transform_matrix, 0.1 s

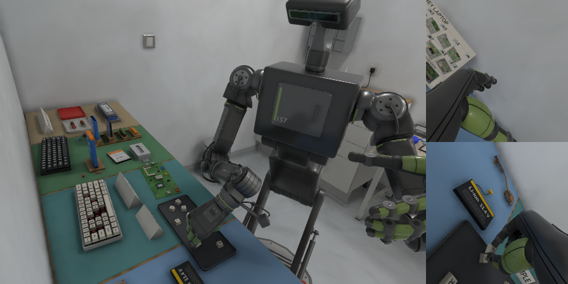R 461 -109 48, -6 -35 -93, 98 -22 2, 3, tips 14 33 125, 16 58 126, 7 44 71, -9 40 62, -21 39 56. L 524 202 433, 33 -93 -17, -92 -35 14, 96, tips 15 12 123, 21 -106 124, 4 -106 125, -13 -107 122, -28 -104 102. Base. Camera 895 165 633, -77 -45 -46, -54 84 8
right matrix: 0.212 0.976 -0.058 0.461 0.911 -0.218 -0.350 -0.109 -0.354 0.021 -0.935 0.048; gripper: 0.003; thumb: 0.014 0.033 0.125; index: 0.016 0.058 0.126; middle: 0.007 0.044 0.071; ring: -0.009 0.040 0.062; little: -0.021 0.039 0.056
left matrix: 0.195 -0.924 0.330 0.524 -0.110 -0.354 -0.929 0.202 0.975 0.144 -0.171 0.433; gripper: 0.096; thumb: 0.015 0.012 0.123; index: 0.021 -0.106 0.124; middle: 0.004 -0.106 0.125; ring: -0.013 -0.107 0.122; little: -0.028 -0.104 0.102
base: 0.000 0.000 0.000

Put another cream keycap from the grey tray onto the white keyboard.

right matrix: 0.082 0.997 -0.009 0.467 0.931 -0.080 -0.356 -0.155 -0.355 0.021 -0.935 0.070; gripper: 0.000; thumb: 0.015 0.036 0.124; index: 0.016 0.054 0.125; middle: 0.007 0.044 0.069; ring: -0.010 0.041 0.060; little: -0.021 0.040 0.055
left matrix: 0.196 -0.924 0.329 0.524 -0.113 -0.355 -0.928 0.202 0.974 0.145 -0.174 0.433
